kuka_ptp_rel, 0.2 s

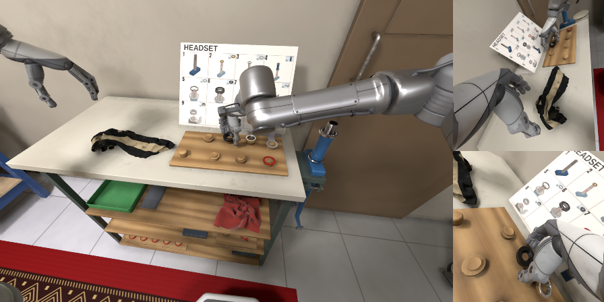R joints 96 44 -87 118 60 -63 77, 613 38 34, 0 0 -100, 88 47 0, 63, tips 12 11 134, 25 90 136, 6 90 135, -11 44 71. L joints 51 96 -24 98 121 -80 -26, 554 482 177, 0 0 -100, -64 77 0, 81, tips 11 -2 134, 25 -100 136, 7 -100 135, -11 -100 131. Torso joints 483. Base. Head 5 42. Camera 137 9 392, 74 6 -67, 9 -100 0

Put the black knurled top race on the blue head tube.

R: PTP_REL {A1 -0.07, A2 -0.01, A3 -0.03, A4 0.03, A5 -0.11, A6 0.01, A7 0.05}
R: GRIP(54.6)
R: SET_thumb({thumb_x 1.2, thumb_y 5.2, thumb_z 0.0})
R: SET_index({index_x 0.2, index_y -4.6, index_z 0.0})
R: SET_middle({middle_x 0.0, middle_y -5.1, middle_z 0.0})
L: GRIP(81.2)
